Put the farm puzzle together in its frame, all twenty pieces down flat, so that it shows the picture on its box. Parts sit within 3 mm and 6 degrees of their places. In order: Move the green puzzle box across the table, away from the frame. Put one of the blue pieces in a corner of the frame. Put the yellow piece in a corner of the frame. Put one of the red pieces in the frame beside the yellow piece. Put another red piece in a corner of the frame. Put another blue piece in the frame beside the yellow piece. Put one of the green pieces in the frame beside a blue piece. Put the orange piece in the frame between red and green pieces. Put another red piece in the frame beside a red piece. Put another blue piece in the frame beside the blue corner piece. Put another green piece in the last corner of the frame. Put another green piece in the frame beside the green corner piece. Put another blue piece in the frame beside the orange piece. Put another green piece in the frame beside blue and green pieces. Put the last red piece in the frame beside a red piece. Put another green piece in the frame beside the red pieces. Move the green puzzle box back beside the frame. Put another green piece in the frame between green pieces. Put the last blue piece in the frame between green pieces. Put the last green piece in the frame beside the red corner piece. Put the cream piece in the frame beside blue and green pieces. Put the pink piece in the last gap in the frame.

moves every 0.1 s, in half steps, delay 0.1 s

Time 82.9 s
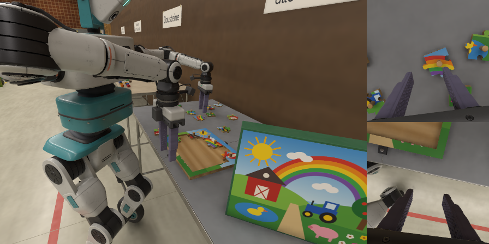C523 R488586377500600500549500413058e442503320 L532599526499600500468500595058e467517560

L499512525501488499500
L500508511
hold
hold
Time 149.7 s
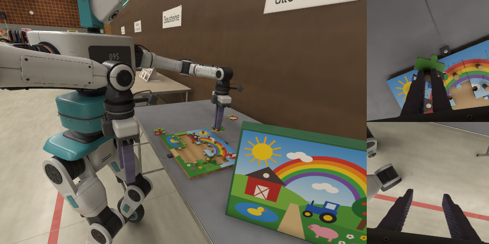C523 R462586352500600500549500413058e408506302 L543598454501600501507500400012e506535517

L444502401500564503500
L444502401499562501500e519504430
L448506408499558499500e514502434
L457510420499552499500e510504438
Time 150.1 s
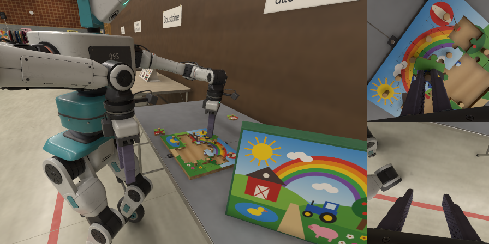C523 R462586352500600500549500413058e408506302 L530598432500600501459501409012e511536502

L465516437499540501500e504510449
L473520451499530501500e501508460
L480520467499520501500
L489516480500512500500
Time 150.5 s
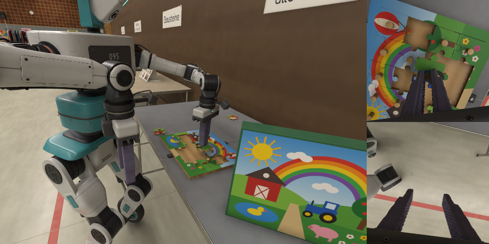C523 R462586352500600500549500413058e408506302 L523602418500600501434500425012e511537492

L495520491
L499524499499502499500
L500518500
L500510500
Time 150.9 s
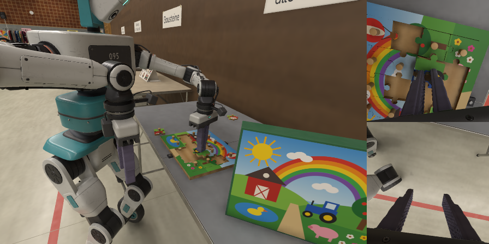C523 R462586352500600500549500413058e408506302 L522606417500600501431501427012e511539491

hold
hold
hold
L501502501
hold
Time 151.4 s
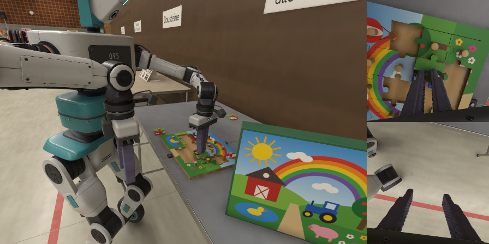C523 R462586352500600500549500413058e408506302 L522607417500600500431500427012e511540491

L500504500
L500506500
L500508500
L500510500
